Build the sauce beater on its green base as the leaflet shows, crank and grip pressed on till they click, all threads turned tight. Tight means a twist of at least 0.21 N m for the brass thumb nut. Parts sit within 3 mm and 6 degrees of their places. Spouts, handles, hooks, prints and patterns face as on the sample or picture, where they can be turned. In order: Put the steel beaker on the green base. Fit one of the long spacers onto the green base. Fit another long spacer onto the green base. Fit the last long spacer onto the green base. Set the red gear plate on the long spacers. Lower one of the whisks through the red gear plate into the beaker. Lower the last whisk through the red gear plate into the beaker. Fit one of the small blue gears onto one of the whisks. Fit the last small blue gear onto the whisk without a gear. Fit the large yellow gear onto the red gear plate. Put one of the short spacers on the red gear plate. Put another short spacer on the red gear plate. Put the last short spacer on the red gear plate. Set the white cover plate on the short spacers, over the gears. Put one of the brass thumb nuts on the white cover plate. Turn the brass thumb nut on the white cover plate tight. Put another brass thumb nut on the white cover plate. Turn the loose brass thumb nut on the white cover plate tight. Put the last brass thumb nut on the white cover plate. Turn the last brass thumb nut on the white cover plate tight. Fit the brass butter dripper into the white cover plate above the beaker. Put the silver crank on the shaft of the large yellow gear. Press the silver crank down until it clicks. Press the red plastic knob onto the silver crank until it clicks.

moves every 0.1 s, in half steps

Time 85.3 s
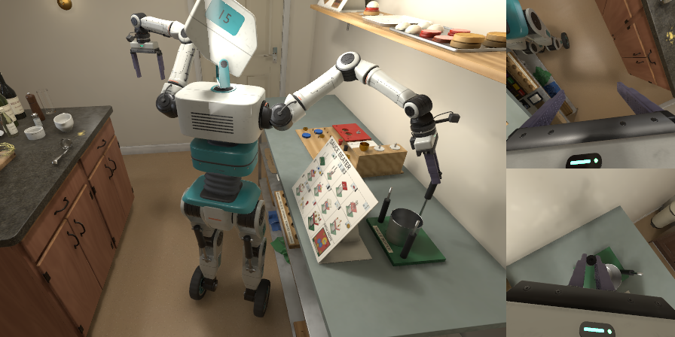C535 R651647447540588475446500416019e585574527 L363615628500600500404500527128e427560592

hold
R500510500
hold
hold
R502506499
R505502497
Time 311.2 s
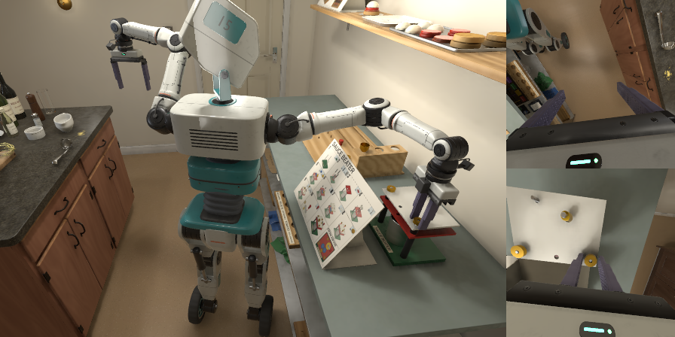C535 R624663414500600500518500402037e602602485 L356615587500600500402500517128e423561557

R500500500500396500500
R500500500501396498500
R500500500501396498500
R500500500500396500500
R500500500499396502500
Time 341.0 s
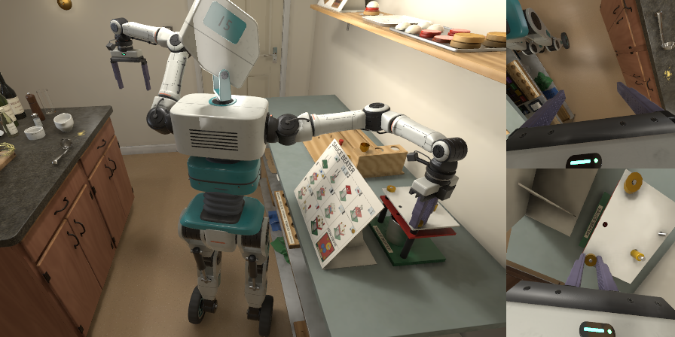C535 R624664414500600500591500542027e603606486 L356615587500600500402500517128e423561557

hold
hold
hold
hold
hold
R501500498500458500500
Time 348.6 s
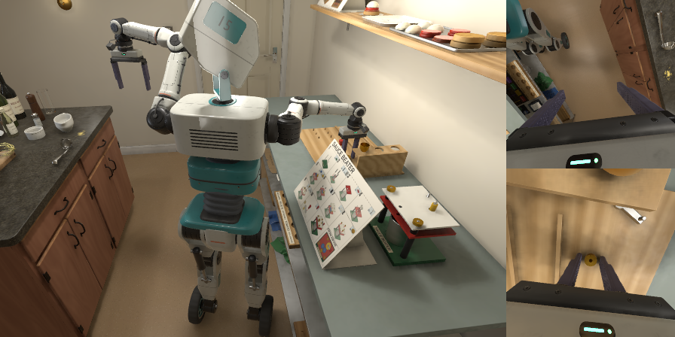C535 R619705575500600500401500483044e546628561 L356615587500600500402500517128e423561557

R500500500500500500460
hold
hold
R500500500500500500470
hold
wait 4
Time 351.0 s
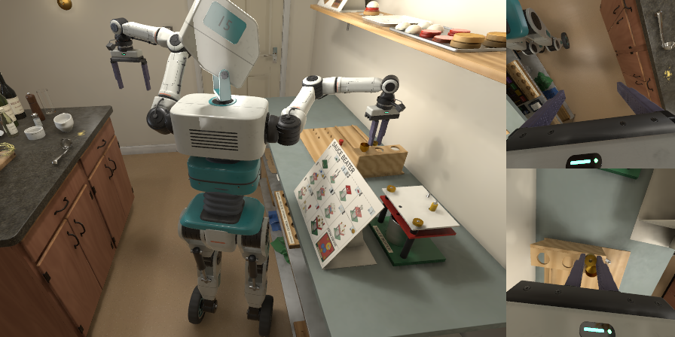C535 R630660529500600500401500483027e559603555 L356615587500600500402500517128e423561557

R524496403
R523496402
R523496400
R525494401
R524494403
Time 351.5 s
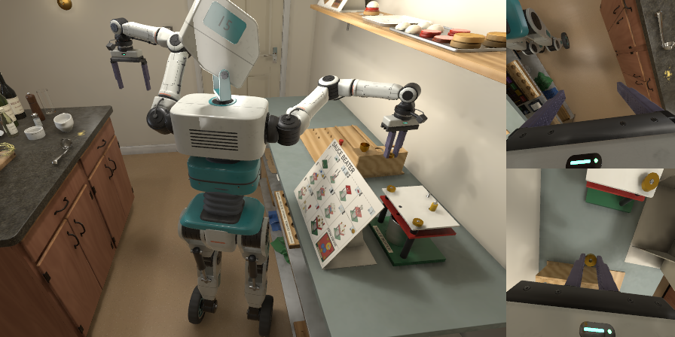C535 R637658502500600500401500483027e574600545 L356615587500600500402500517128e423561557

R524496403
R525496401
R525496401
R524496403
R523496402
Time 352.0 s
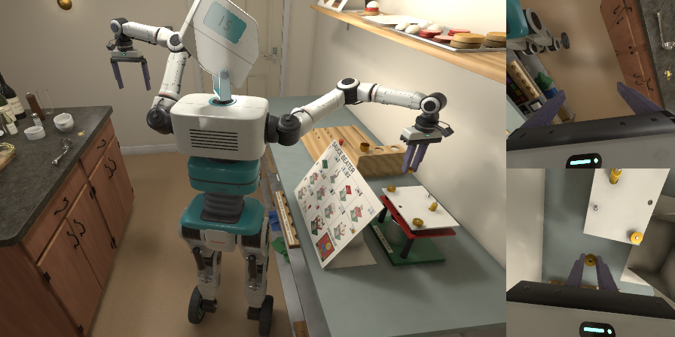C535 R644657474499600500401499483027e589598528 L356615587500600500402500517128e423561557

R523494402
R522496408
R521498418
R515500446
R508504471
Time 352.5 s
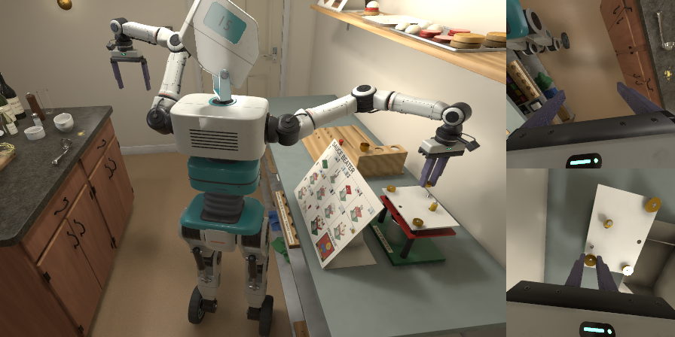C535 R648657454499600500401499483027e598598509 L356615587500600500402500517128e423561557

R504502489
R501500496
hold
hold
hold
R502506488
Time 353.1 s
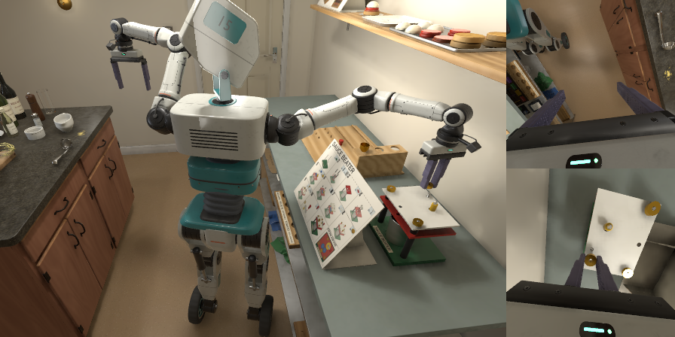C535 R649657452500600500401500483027e599598507 L356615587500600500402500517128e423561557

R502510475
R502514477
R502516488
R501516496
R500516500
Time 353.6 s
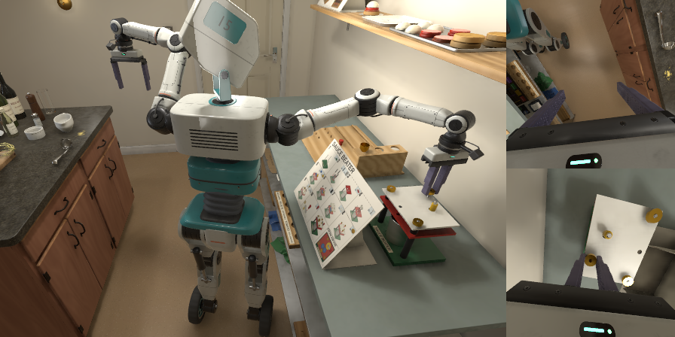C535 R649661448500600500401500483027e600600504 L356615587500600500402500517128e423561557

R500512500
R500508500
R500504500
hold
hold
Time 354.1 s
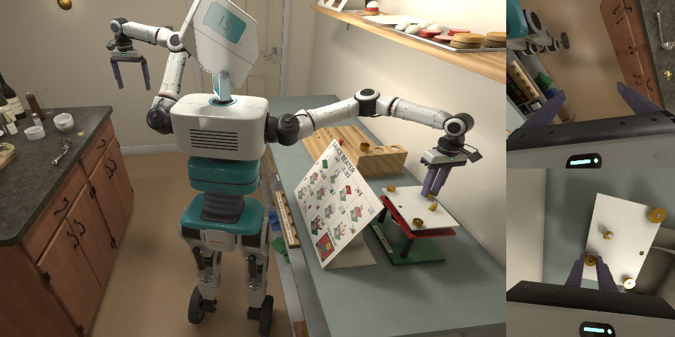C535 R649663448500600500401500483027e600600504 L356615587500600500402500517128e423561557

R500502500500546500500
R500502500500592500500
R500502500500608500500
R500502500500610500500
R500502500500610500500
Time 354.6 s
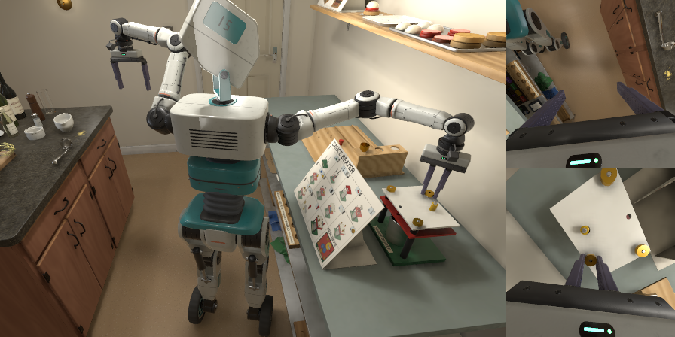C535 R649663448500600500423500564027e600602504 L356615587500600500402500517128e423561557

R500502500500608500500
R500504500500608500500
R500504500500608500500
R500504500500608500500
R500504500500606500500
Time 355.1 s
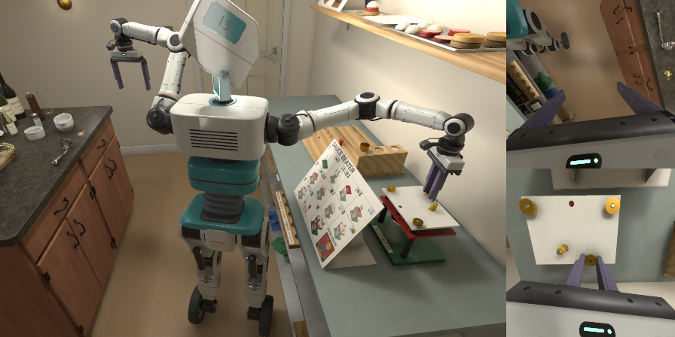C535 R650663448500600500516500599027e601604504 L356615587500600500402500517128e423561557

R500502500500590500500
R500502500500566500500
R499502502500536500500
R499502502500512500500
hold
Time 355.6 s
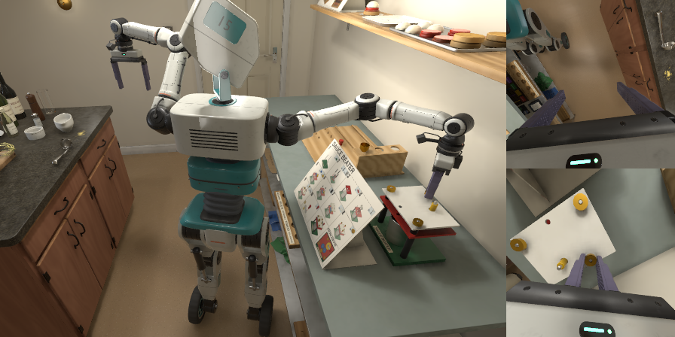C535 R650663448500600500555500584027e601604504 L356615587500600500402500517128e423561557

hold
R500500500500500500500
hold
hold
hold
R500500500500500500510
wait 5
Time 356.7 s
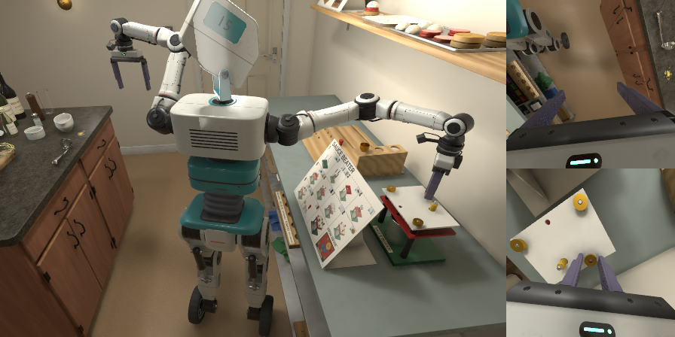C535 R649663448500600500555500584037e601604504 L356615587500600500402500517128e423561557

R500500500500482500500
R499502502500442500500
R499502502500408500500
R500502500500398500500
R500500500500396500500
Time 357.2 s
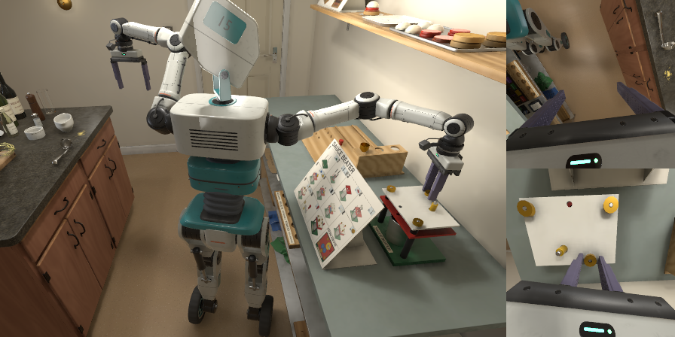C535 R649663448500600500498500600037e600603504 L356615587500600500402500517128e423561557

R500500500500396500500
R500500500500396500500
R500500500500396500500
R500500500500396500500
R500500500500396500500
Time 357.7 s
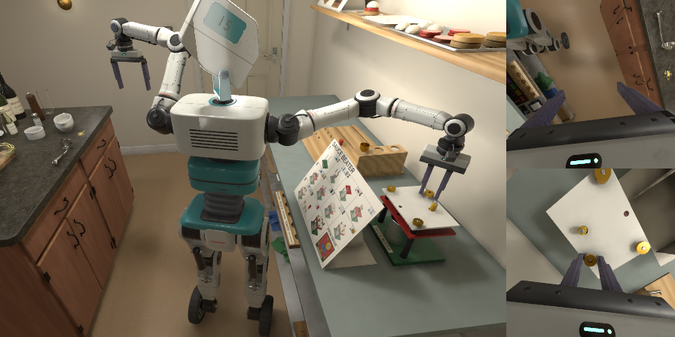C535 R649664448500600500415500553037e600601504 L356615587500600500402500517128e423561557

R500500500500396500500
R500500500501396498500
R500500500501396498500
R500500500500396500500
R500500500498396499500e499496502
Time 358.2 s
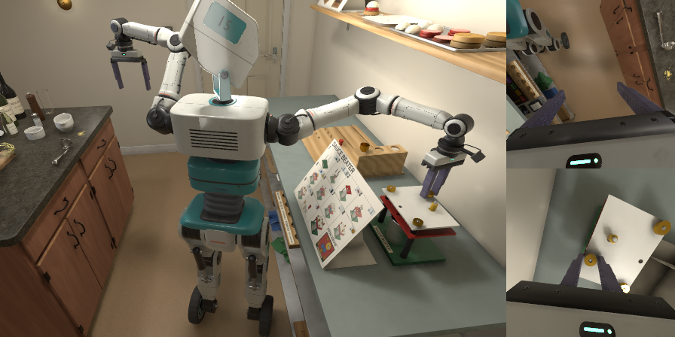C535 R649664448500600500410500457037e599598504 L356615587500600500402500517128e423561557

R500500500500396500500
R500500500500396500500
R501500498501396498500
R500500500501396498500
R500500500500396500500
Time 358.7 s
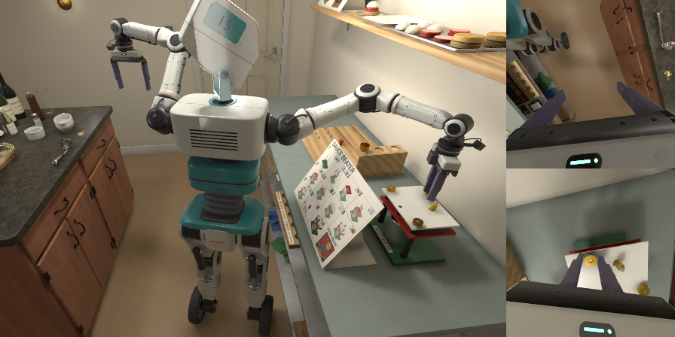C535 R649663448500600500487500401037e599595503 L356615587500600500402500517128e423561557

R499500502500396500500
R500500500500396500500
R500500500500396500500
R500500500500396500500
R500500500500398500500
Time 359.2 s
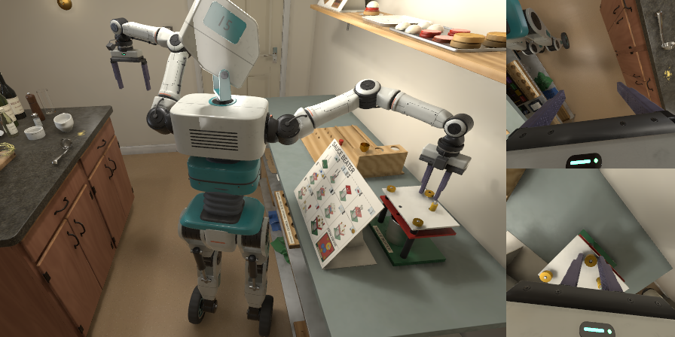C535 R649664448500600500577500436037e597591502 L356615587500600500402500517128e423561557

R500500500500398500500
R500500500500396500500e496488494
R500498500500396500500
R500498500500412500500
R500500500500452500500
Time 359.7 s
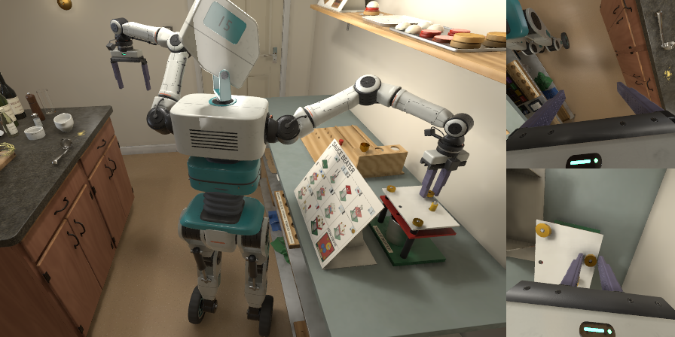C535 R649663448500600500598500518037e596587500 L356615587500600500402500517128e423561557

hold
hold
R500500500500502500463
hold
hold
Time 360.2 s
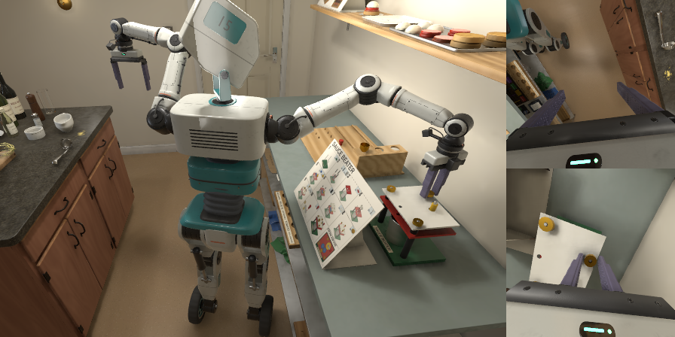C535 R649663448500600500595500530037e596586500 L356615587500600500402500517128e423561557

hold
hold
hold
R500500500500502500500
R500500500500536500500
R500500500500580500500
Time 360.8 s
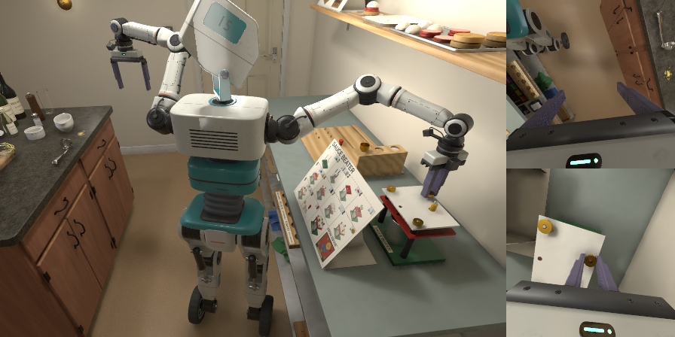C535 R649663448500600500597500525027e596587500 L356615587500600500402500517128e423561557

R500500500500604500500
R500500500500608500500
R500500500500608500500
R500502500499608502500
R500502500499608502500
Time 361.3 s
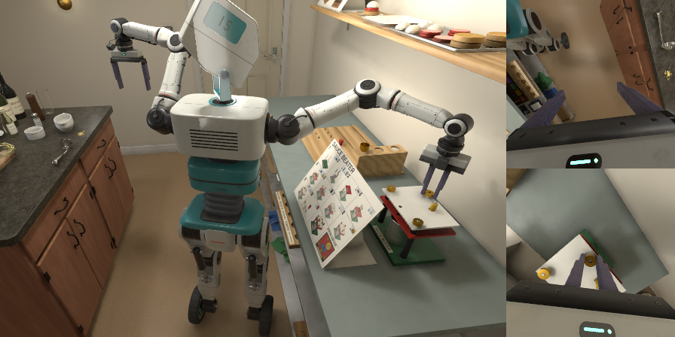C535 R650663448500600500568500426027e598592502 L356615587500600500402500517128e423561557

R498502499500608500500
R497502501500608500500
R497502501499608502500
R497502501501608503500
R497502501500608500500
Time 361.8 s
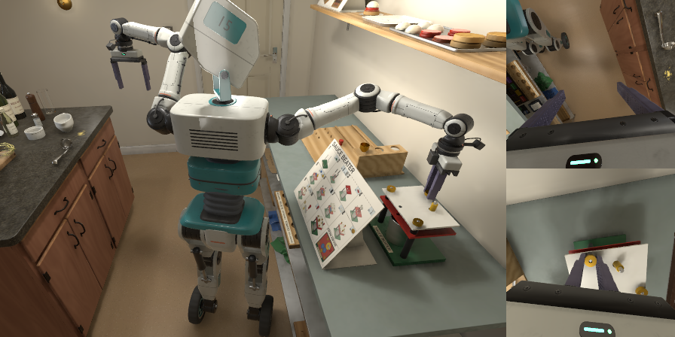C535 R650663448500600500471500404027e599596503 L356615587500600500402500517128e423561557

R497502501500610500500
R499502502502610501500
R499502502501608503500
R499502502502608501500
R499502504502608501500
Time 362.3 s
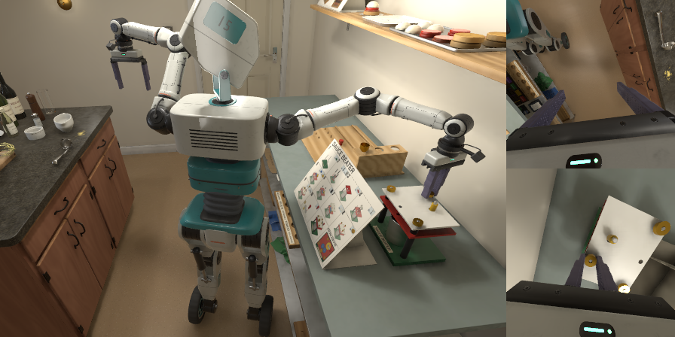C535 R650664447500600500406500467027e600599504 L356615587500600500402500517128e423561557

R499502504502608501500
R499502502502608501500
R499502502502608501500
R501502503500608500500
R501502503500608500500
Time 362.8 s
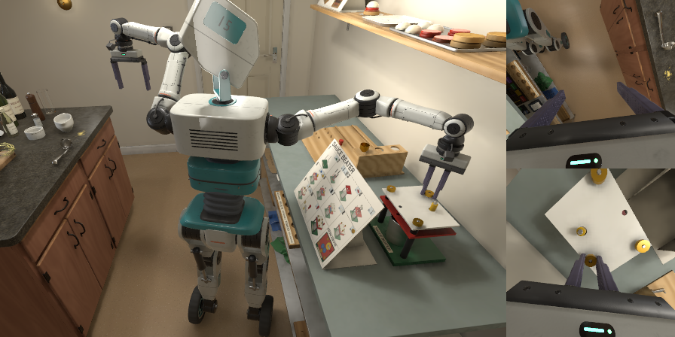C535 R649664448500600499430500572027e600601504 L356615587500600500402500517128e423561557

R501502503502608501500
R501502503500608500500
R501502503500608500500
R501502503500606500500
R502502501500582500500
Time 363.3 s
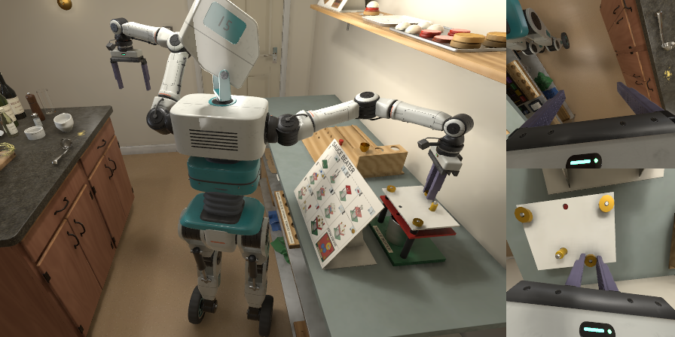C535 R649664448500600500526500597027e600603505 L356615587500600500402500517128e423561557

R502502501500548500500
R502502501500522500500
hold
hold
R502502501500500500510
hold
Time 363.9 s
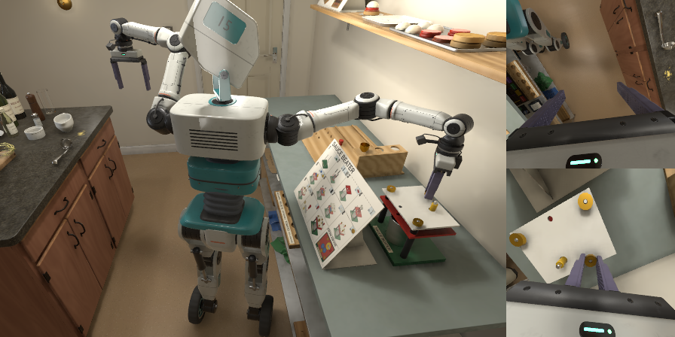C535 R649664448500600500548500588027e601604505 L356615587500600500402500517128e423561557

hold
hold
R500500500500496500500
R498498499500464500500
R498498499500424500500e499500502
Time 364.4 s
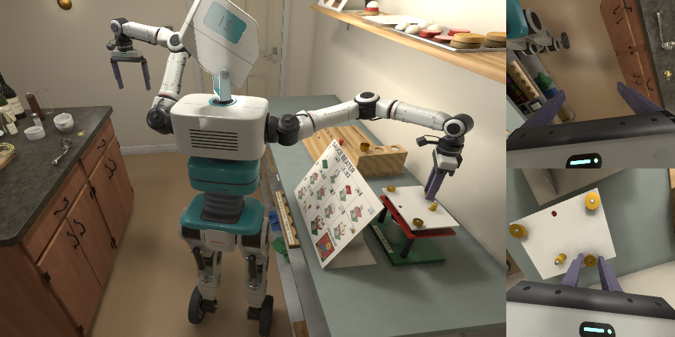C535 R649664448500600500529500596037e601603505 L356615587500600500402500517128e423561557

R500500500500402500500
R501502498500398500500
R500500500500398500500
R500500500500398500500
R500500500500396500500
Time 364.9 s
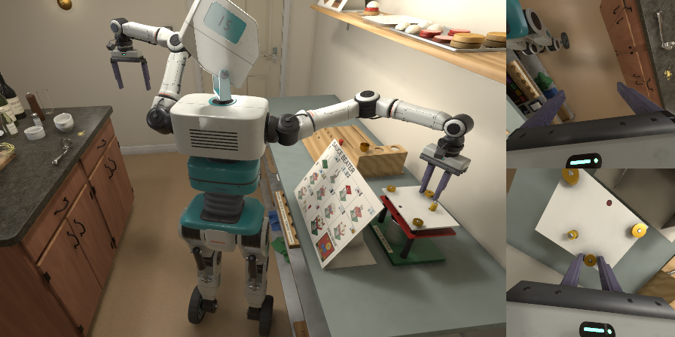C535 R649664448500600500437500578037e600602504 L356615587500600500402500517128e423561557

R500500500500396500500
R500500500500398500500
R500500500500398500500
R500498500501398498500
R500498500501398498500e500496500
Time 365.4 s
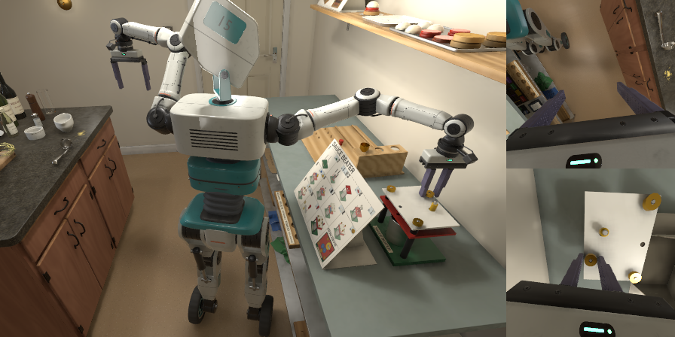C535 R649664448500600500400500501037e600599504 L356615587500600500402500517128e423561557

R500500500500398500500
R500502500500398500500
R500500500500396500500
R500500500500396500500
R500500500500398500500
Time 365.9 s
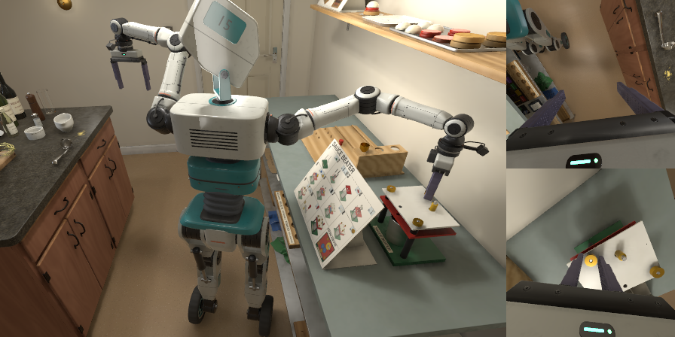C535 R649664448500600500453500412037e599597504 L356615587500600500402500517128e423561557

R500500500500398500500
R500500500501398498500
R500500500501398498500
R500500500500398500500
R500500500500398500500
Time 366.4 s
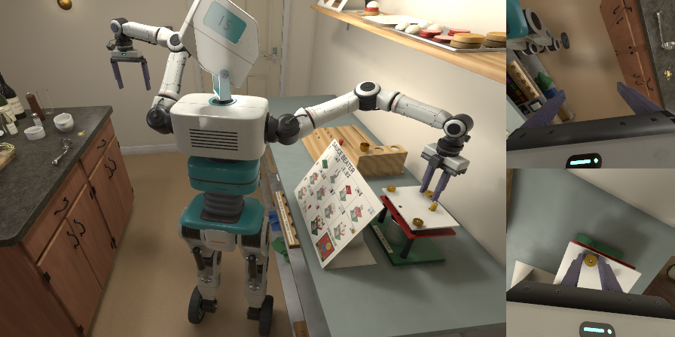C535 R649664448500600500547500412037e598593503 L356615587500600500402500517128e423561557

R500500500500398500500
R500500500500398500500
R500500500500398500500
R500500500500398500500
R500500500500396500500
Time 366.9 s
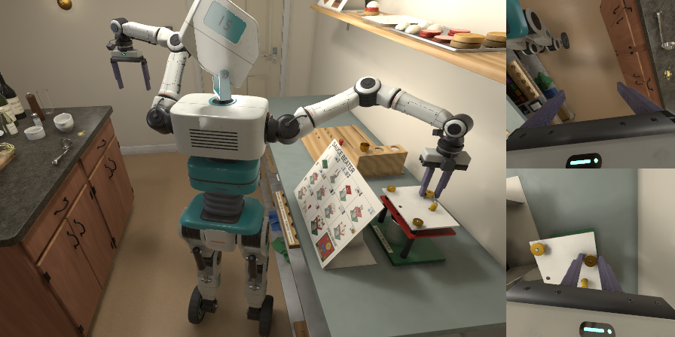C535 R649664448500600500600500490037e597589501 L356615587500600500402500517128e423561557

R500500500500400500500e496490494
R500500500500434500500
R500500500500474500500
hold
hold
hold
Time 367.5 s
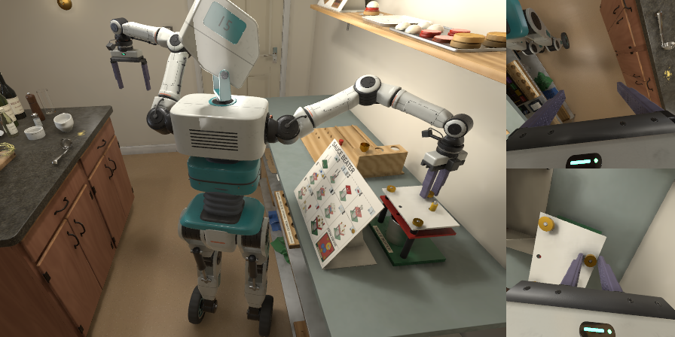C535 R649664448500600500595500530037e596587500 L356615587500600500402500517128e423561557

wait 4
R500500500500500500463
hold
hold
hold
R500500500
hold
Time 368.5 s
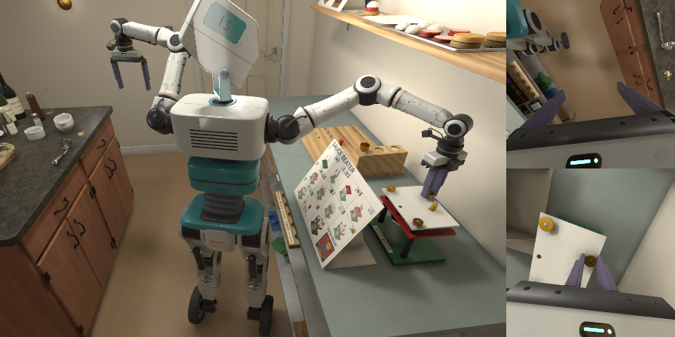C535 R649664448500600500595500530027e596587500 L356615587500600500402500517128e423561557

R500500500500518500500
R500500500500560500500
R500500500500594500500
R500500500500606500500
R500500500500608500500
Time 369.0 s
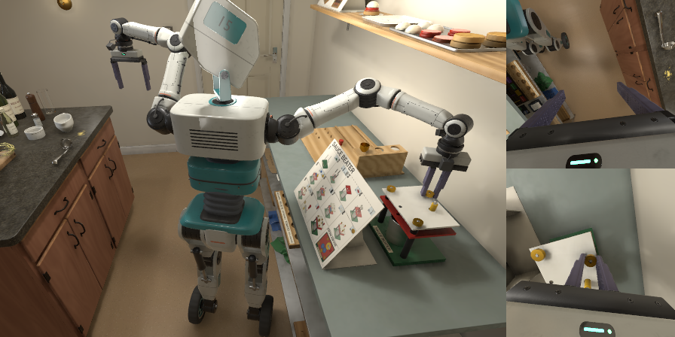C535 R650664448500600500595500470027e597590502 L356615587500600500402500517128e423561557

R498500499500608500500
R498500499500608500500
R498502499499608502500
R498502499499608502500
R498502499500608500500
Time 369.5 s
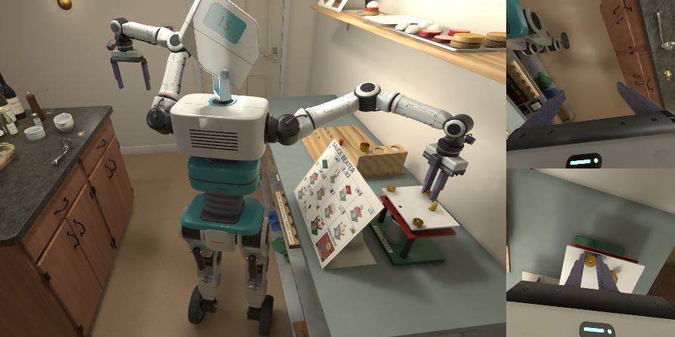C535 R650664448500600500512500401027e598594503 L356615587500600500402500517128e423561557

R497502501500608500500
R497502501499610502500
R497502501502610501500
R497502501500608500500
R497502501499608502500
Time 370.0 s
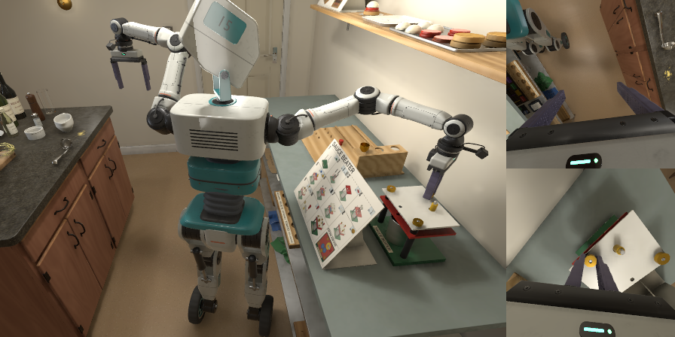C535 R650664448500600500421500439027e599598504 L356615587500600500402500517128e423561557

R499502502502608501500
R499502502502608501500
R499502502502608501500
R499502502500608500500
R499502502502608501500
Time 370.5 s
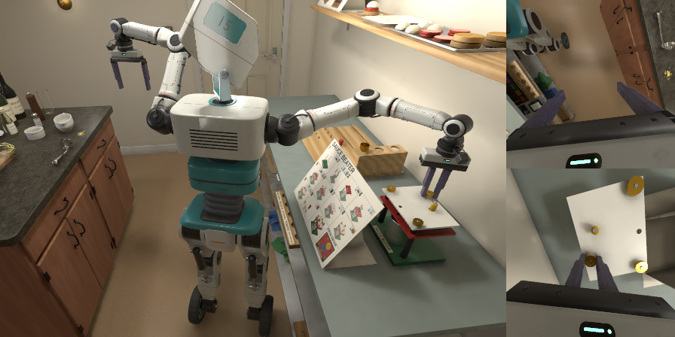C535 R649664447500600500407500537027e600601505 L356615587500600500402500517128e423561557

R499502502502608501500
R499502502500608500500
R501502503500608500500
R501502503500608500500
R501502503500608500500
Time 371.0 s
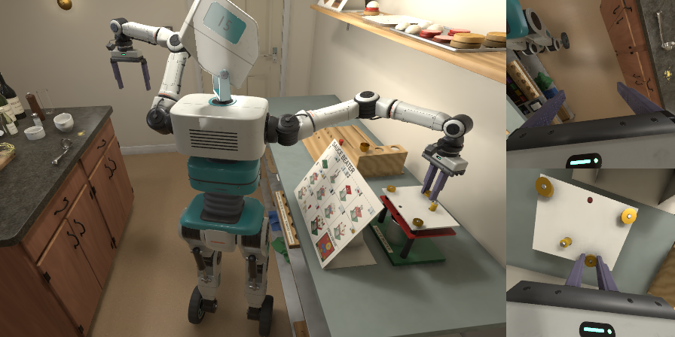C535 R649664448500600500485500599027e600603505 L356615587500600500402500517128e423561557

R502502501500608500500
R502502501502596501500
R502502501502566501500
R500502500500536500500
R500502500500514500500
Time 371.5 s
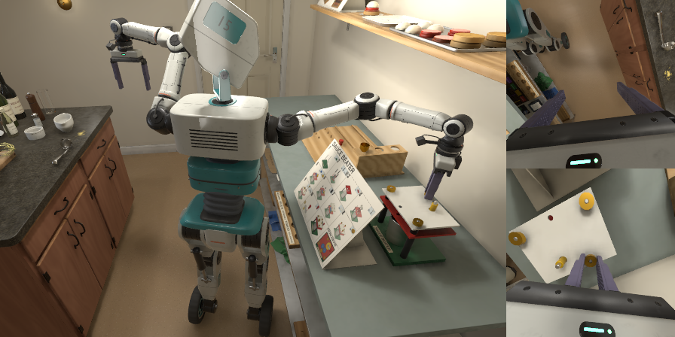C535 R649664448500600500547500588027e601604505 L356615587500600500402500517128e423561557

hold
hold
R500502500500500500510
hold
hold
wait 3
